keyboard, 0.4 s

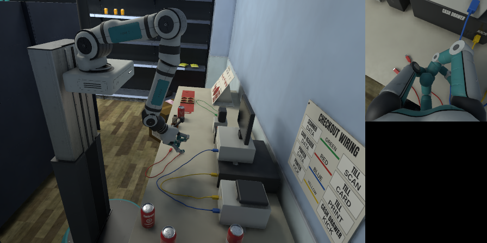R 28 644 967, 61 75 27, -35 56 -75, 35, tips 0 17 120, 19 -10 106, 22 31 147, 13 -17 87, -37 -12 146. Base. Camera 760, 2 46 89, 100 -5 0

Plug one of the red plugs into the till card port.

> a38 f25 w23 q15 l2 ring 0 0 -1
